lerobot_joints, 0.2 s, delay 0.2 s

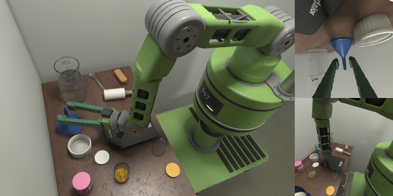R joints -3 71 106 44 -70 -2, 766 -168 96, 73 -61 -31, 65 76 0, 48. Torso joints 115. Camera 721 376 836, -32 -54 -78, -92 39 11
{"j1.pos": -3.4, "j2.pos": 71.3, "j3.pos": 106.1, "j4.pos": 44.1, "j5.pos": -70.2, "j6.pos": -1.7, "grip.pos": 34, "t1.pos": 114.8}

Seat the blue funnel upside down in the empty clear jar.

{"j1.pos": -3.4, "j2.pos": 71.3, "j3.pos": 106.1, "j4.pos": 44.1, "j5.pos": -70.2, "j6.pos": -1.8, "grip.pos": 9, "t1.pos": 114.8}
